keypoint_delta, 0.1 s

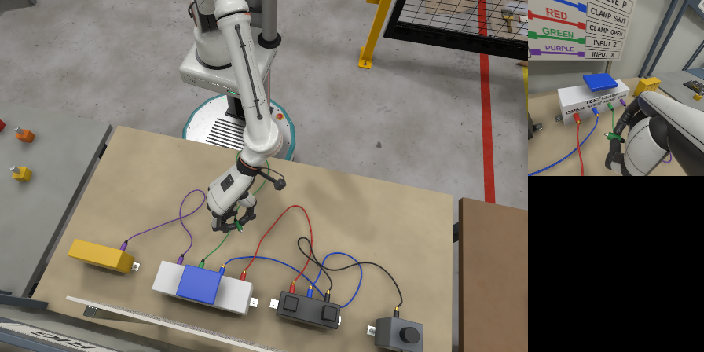R -83 948 287, 14 94 -30, -91 0 -42, 0, tips 24 51 154, 26 79 156, 9 65 89, -14 61 79, -31 60 72. Base. Camera 1875, -1 90 43, 100 1 0

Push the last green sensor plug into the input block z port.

R452502510494500496493500499t503522489i505480487m500500499r500500500l500500499 B500500500
